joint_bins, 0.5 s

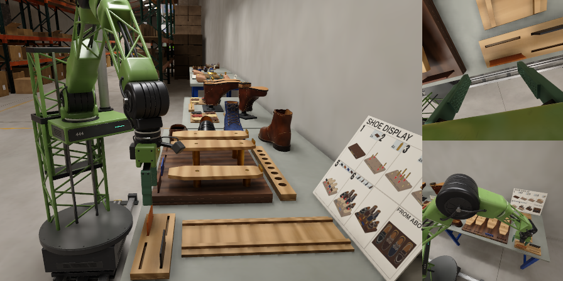R joints 14 49 86 0 46 -61, 944 -214 98, -1 0 -100, 73 -68 -1, 100. Torso joints 595. Base. Camera 1581 -648 467, -66 69 -29, 72 70 1

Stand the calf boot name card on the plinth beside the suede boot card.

131 138 113 128 133 125 246 128 128 128 128
